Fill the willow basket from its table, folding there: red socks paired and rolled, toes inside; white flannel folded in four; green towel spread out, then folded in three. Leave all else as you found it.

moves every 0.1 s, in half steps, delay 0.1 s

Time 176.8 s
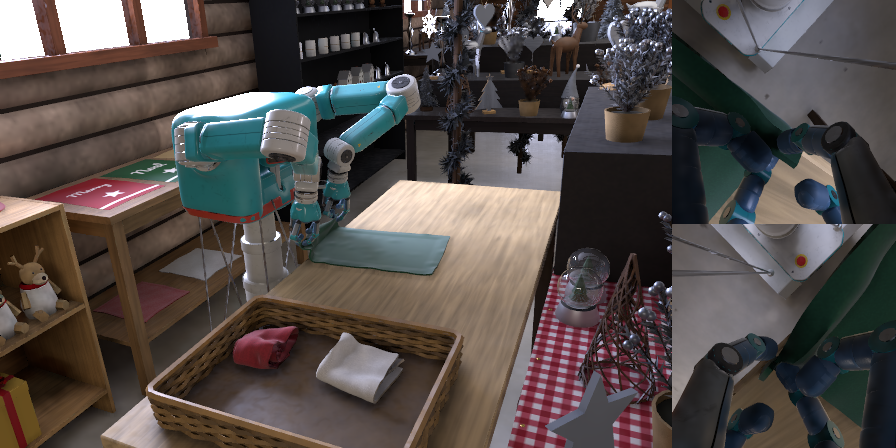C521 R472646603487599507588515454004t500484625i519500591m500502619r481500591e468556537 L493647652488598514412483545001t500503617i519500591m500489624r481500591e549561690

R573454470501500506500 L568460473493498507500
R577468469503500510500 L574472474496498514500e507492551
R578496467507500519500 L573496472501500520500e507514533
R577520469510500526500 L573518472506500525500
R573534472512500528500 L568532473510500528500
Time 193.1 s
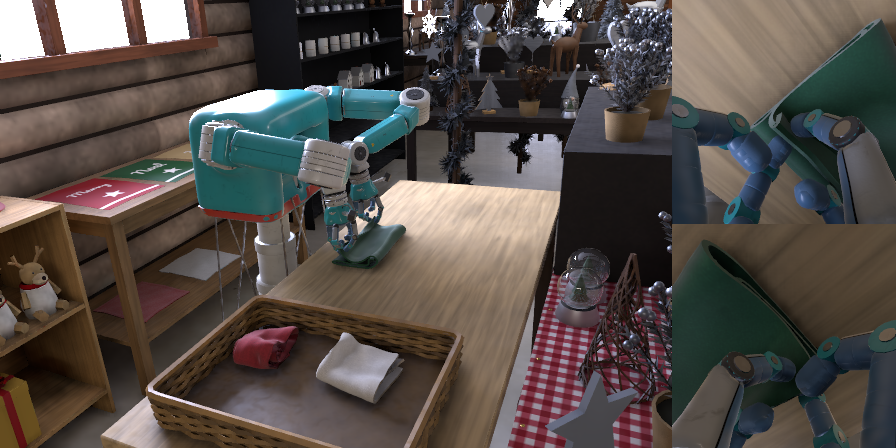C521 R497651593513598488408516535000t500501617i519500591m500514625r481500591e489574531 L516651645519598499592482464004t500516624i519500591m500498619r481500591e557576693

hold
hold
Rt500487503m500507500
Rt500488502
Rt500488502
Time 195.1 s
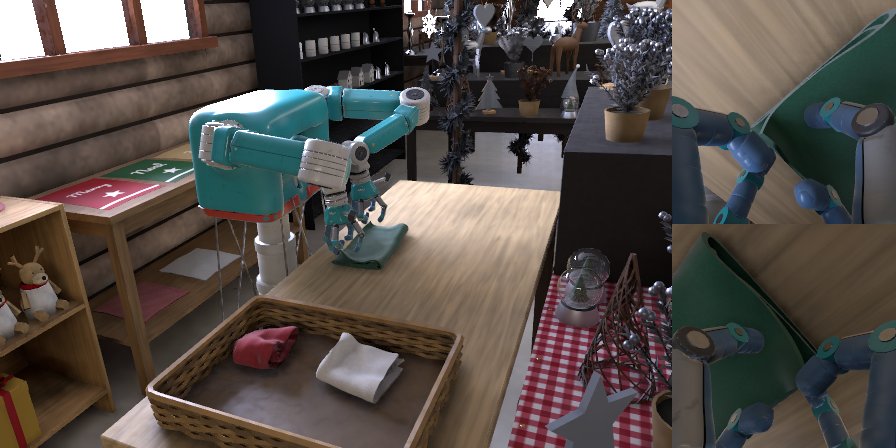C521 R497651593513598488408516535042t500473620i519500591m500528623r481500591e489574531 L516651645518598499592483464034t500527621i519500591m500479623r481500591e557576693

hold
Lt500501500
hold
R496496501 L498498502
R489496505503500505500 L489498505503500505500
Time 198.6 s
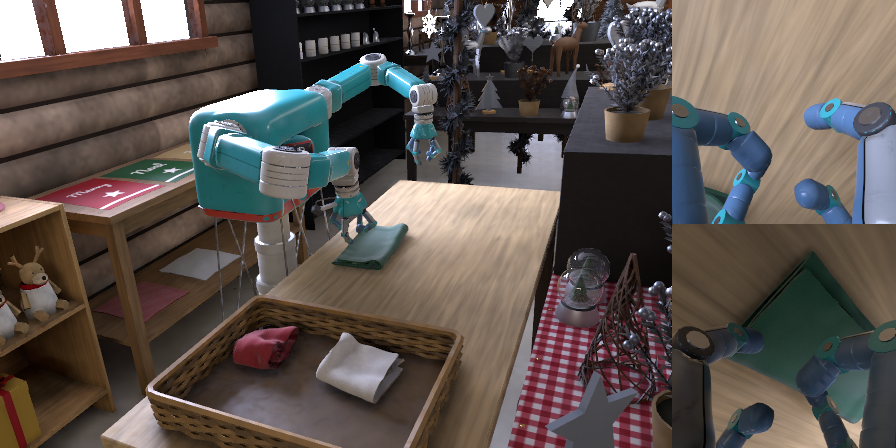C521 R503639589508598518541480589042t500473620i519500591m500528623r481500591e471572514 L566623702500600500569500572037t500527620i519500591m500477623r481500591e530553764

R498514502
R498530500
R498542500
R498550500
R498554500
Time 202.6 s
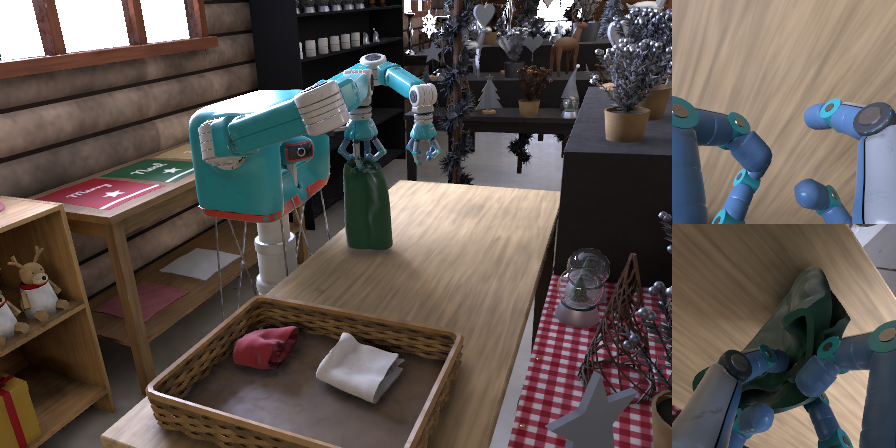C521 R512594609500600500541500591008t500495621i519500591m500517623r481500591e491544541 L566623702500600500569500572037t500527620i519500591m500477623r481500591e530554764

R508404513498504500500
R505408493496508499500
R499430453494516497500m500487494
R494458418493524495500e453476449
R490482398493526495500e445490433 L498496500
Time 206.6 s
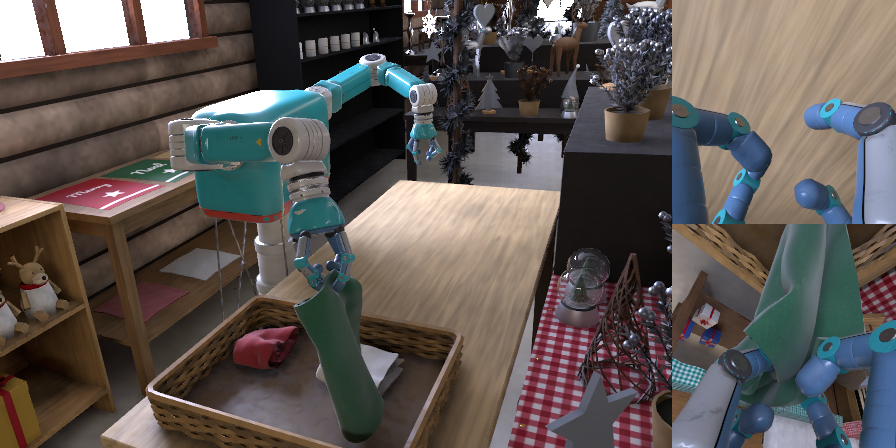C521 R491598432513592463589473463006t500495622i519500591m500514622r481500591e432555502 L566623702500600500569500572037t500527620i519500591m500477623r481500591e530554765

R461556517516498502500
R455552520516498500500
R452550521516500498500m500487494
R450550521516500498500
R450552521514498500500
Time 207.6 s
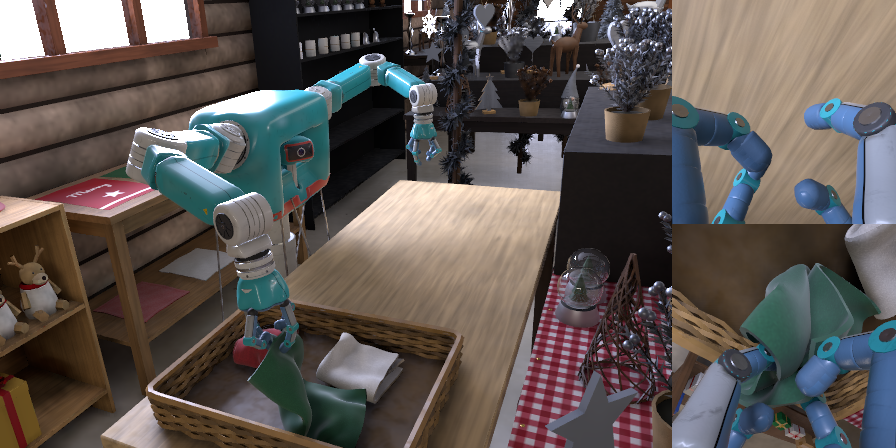C521 R466628444514599491589484458005t500494622i519500591m500513622r481500591e413559503 L566623702500600500569500572037t500527620i519500591m500477623r481500591e530554765

R457538520508498503500
R459534518
R463532517502500502500
R463528515502500502500
R465528515503500505500
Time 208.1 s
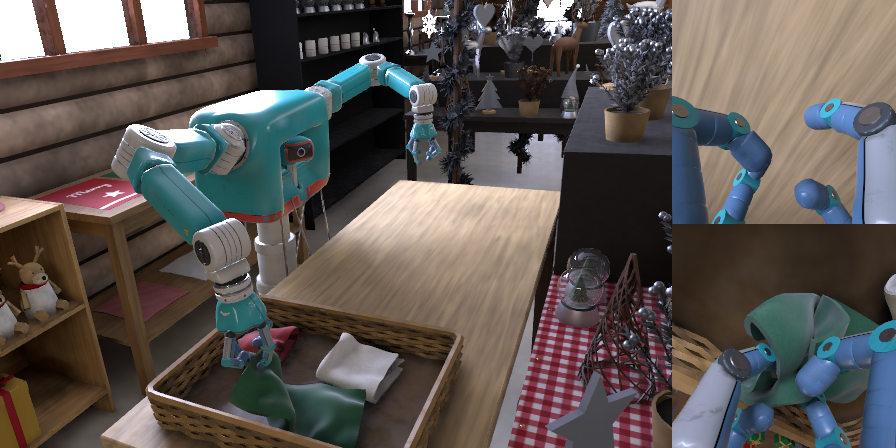C521 R455638449511599495590487458005t500494622i519500591m500513622r481500591e407558504 L566623702500600500569500572037t500527620i519500591m500477623r481500591e530554765

R465528515
R465528517502500502500
R463528517502500502500
R463528517502500502500
R465528515501500504500
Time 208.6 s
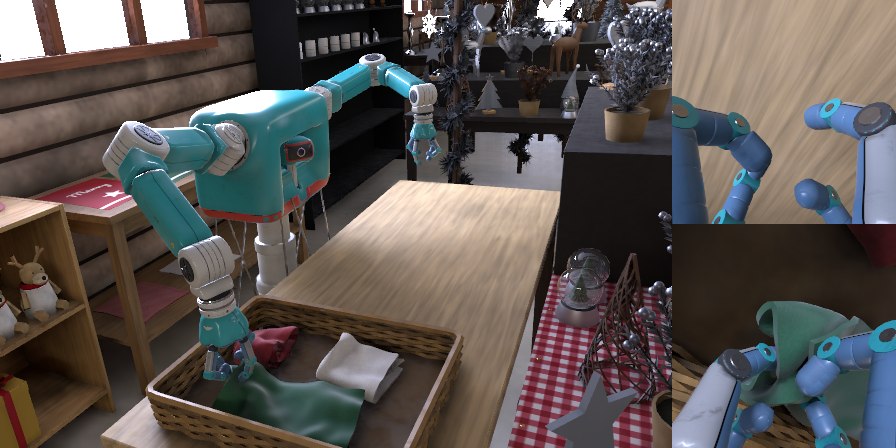C521 R446647454509600497590491458005t500494622i519500591m500512622r481500591e403557506 L566623702500600500569500572037t500527620i519500591m500477623r481500591e530554765

R467526516
R472522514502500502500
R483512508
hold
hold
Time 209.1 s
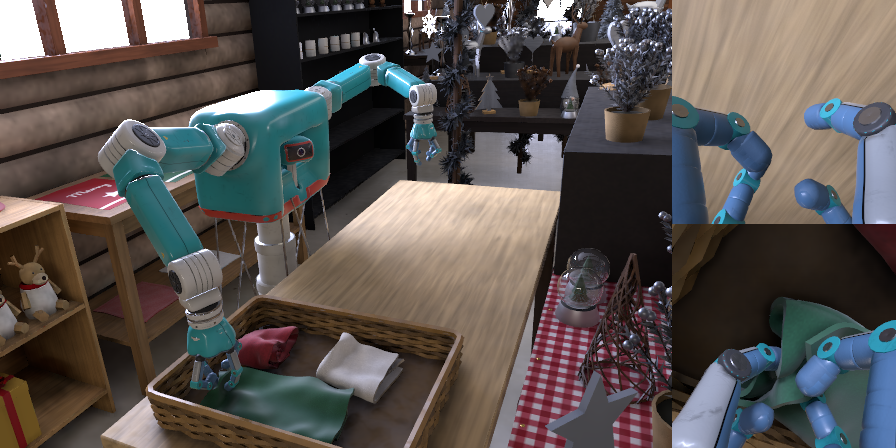C521 R440652456507600498590493458005t500494622i519500591m500512622r481500591e402556506 L566623702500600500569500572037t500527620i519500591m500477623r481500591e530554765

hold
Rt500492501m500508501
Rt500488502
Rt500488501m500509501
Rt500488501m500507501
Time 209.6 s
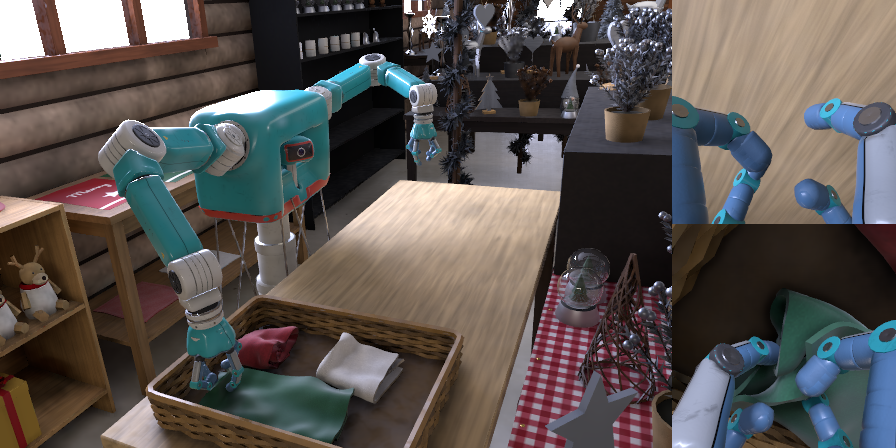C521 R440652456507600498590493458022t500484624i519500591m500519623r481500591e402556506 L566623702500600500569500572037t500527620i519500591m500477623r481500591e530554765

Rt500488500
Rt500488499
hold
Rt500498498
Rt500502497
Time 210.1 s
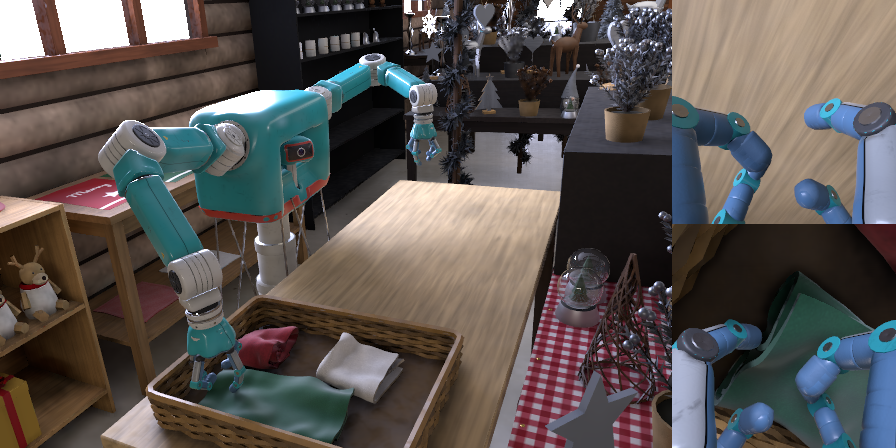C521 R440652456507600498590493458040t500470623i519500591m500523623r481500591e402556506 L566623702500600500569500572037t500527620i519500591m500477623r481500591e530554765

hold
hold
R495492503501500504500
R491486505505500511500
R491478505506500513500
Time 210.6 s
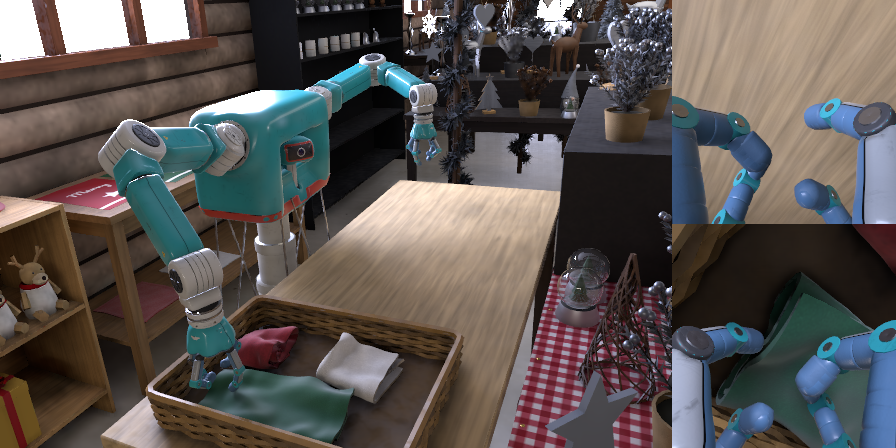C521 R439650457503600499591497458037t500473620i519500591m500523624r481500591e402556506 L566623702500600500569500572037t500527620i519500591m500477623r481500591e530554765

R491470505505500511500t500500501
R492446503
R494424501498500498500
R502414500497500493500
R508418497497500493500
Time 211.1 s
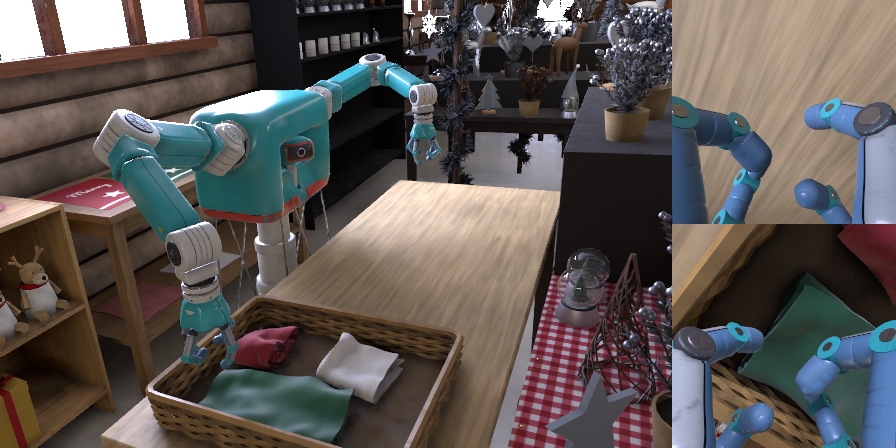C521 R438635457501600500591499458037t500472621i519500591m500523624r481500591e398550509 L566623702500600500569500572037t500527620i519500591m500477623r481500591e530554765

R511434495499500496500
R508452497499500496500
R504474499
hold
hold
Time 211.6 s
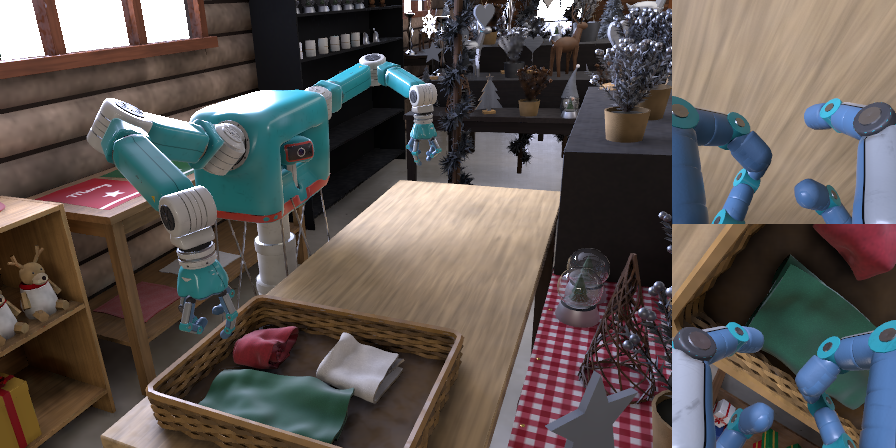C521 R440624456504600498590496458037t500472621i519500591m500523624r481500591e396547511 L566623702500600500569500572037t500527620i519500591m500477623r481500591e530554765

hold
hold
R506486517
R513474534502500502500
R523460554e480488513
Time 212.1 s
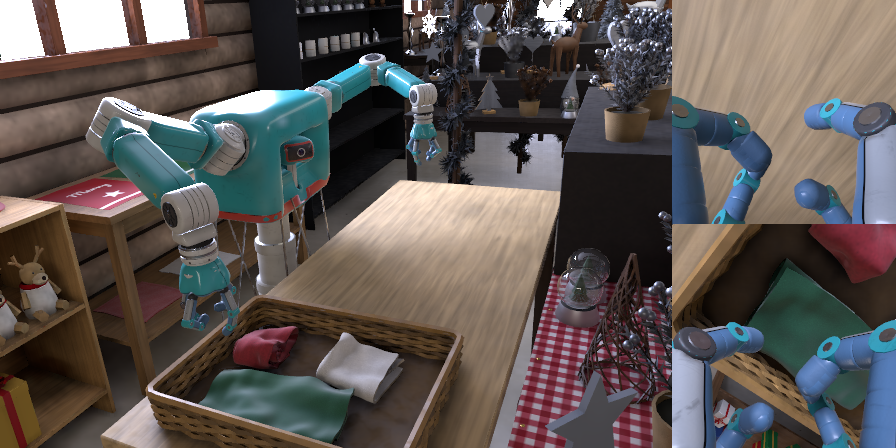C521 R442622460503600499591497458037t500472621i519500591m500523624r481500591e395545513 L566623702500600500569500572037t500527620i519500591m500477623r481500591e530554765

R531450567502500502500
R534450576502500502500
R533456581501500504500
R536462584
R538468586
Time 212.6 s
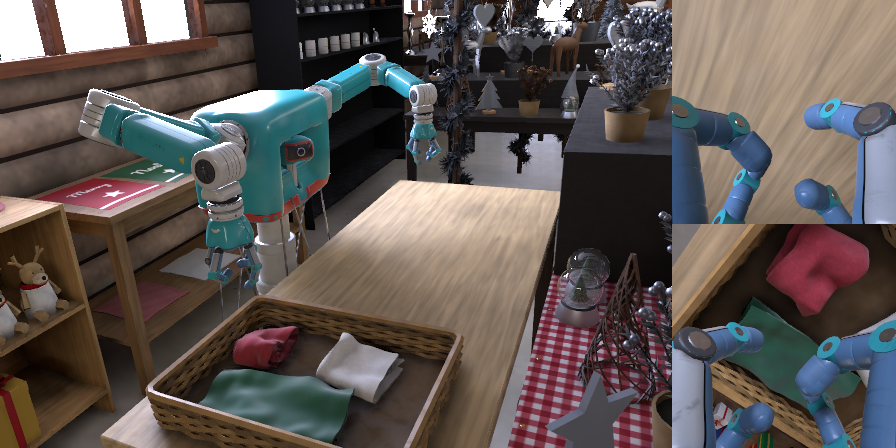C521 R451610481500600500591500458037t500473621i519500591m500523624r481500591e390541517 L566623702500600500569500572037t500527620i519500591m500477623r481500591e530553764

R538474588
R540476589
R540478589
R538480586
R536480584
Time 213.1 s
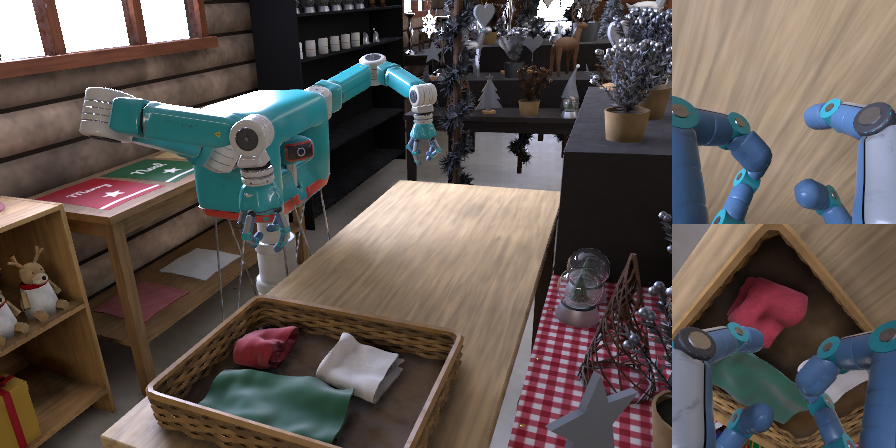C521 R463604507500600500591500458037t500473621i519500591m500523624r481500591e391541517 L566623702500600500569500572037t500527620i519500591m500477623r481500591e530553764

R537480582
R529482567
R519488547
R509492523
R503496508
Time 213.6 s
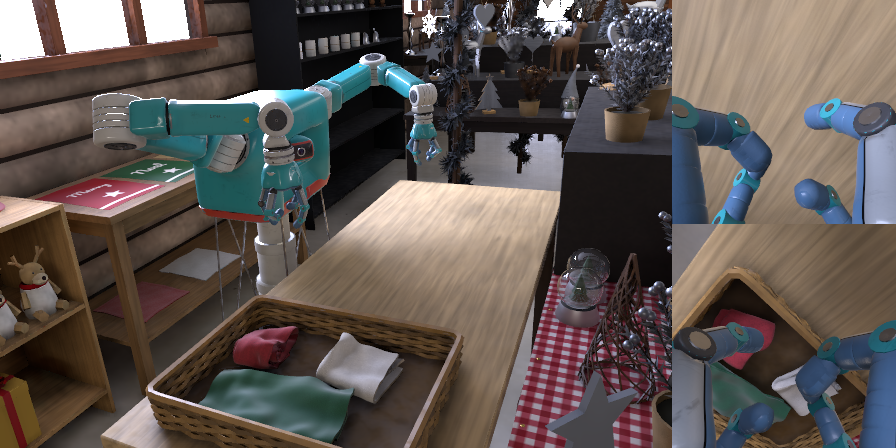C521 R469600520500600500591500458037t500473621i519500591m500523624r481500591e397543512 L566623702500600500569500572037t500527620i519500591m500477623r481500591e530553765

hold
hold
hold
hold
hold
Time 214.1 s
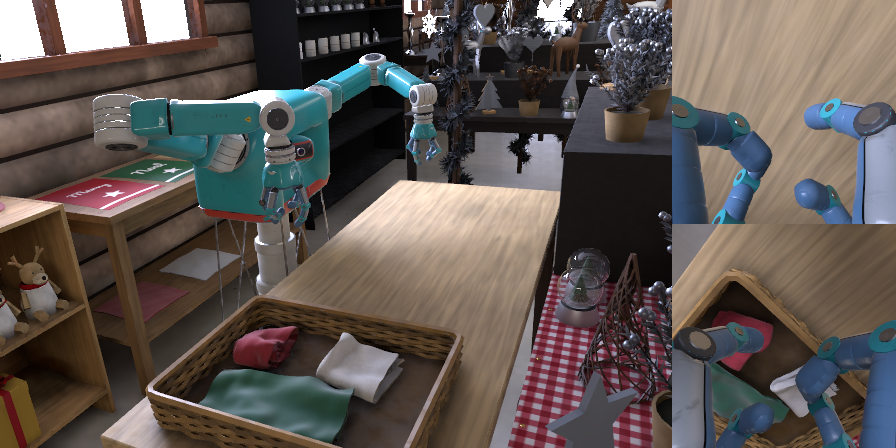C521 R469601520500600500591500458037t500473621i519500591m500523624r481500591e397544512 L566623702500600500569500572037t500527620i519500591m500477623r481500591e530553765

hold
hold
hold
hold
hold
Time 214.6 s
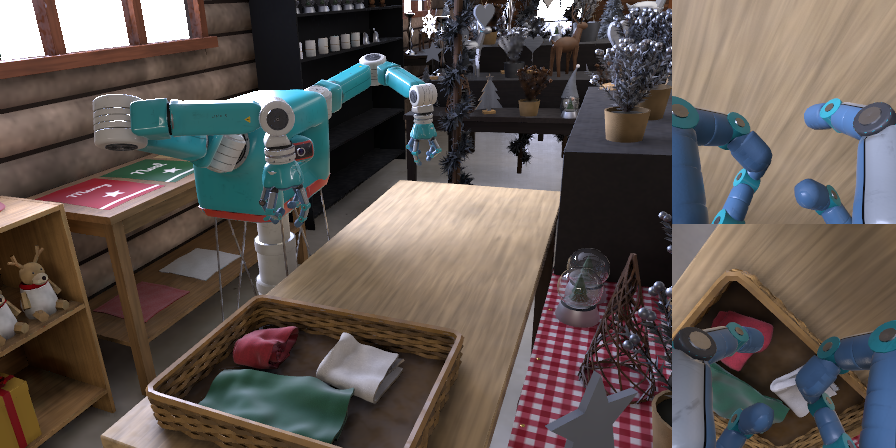C521 R469601520500600500591500458037t500473621i519500591m500523624r481500591e397544512 L566623702500600500569500572037t500527620i519500591m500477623r481500591e530553765

hold
hold
hold
hold
hold
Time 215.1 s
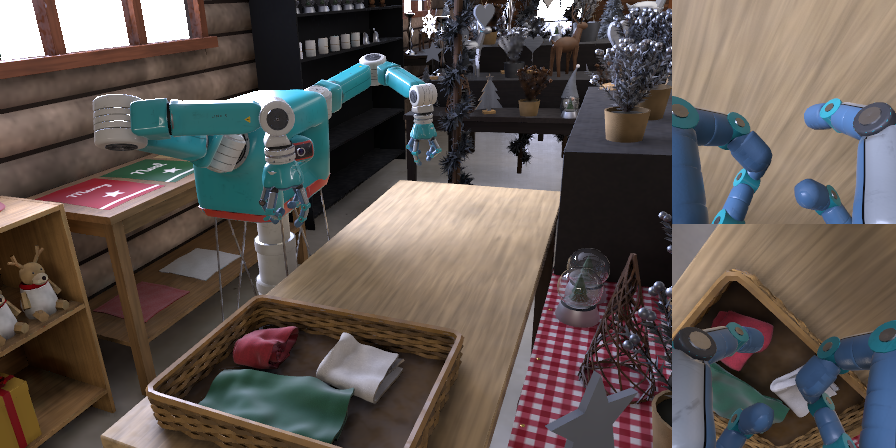C521 R469601520500600500591500458037t500473621i519500591m500523624r481500591e397543512 L566623702500600500569500572037t500527620i519500591m500477623r481500591e530553765

done
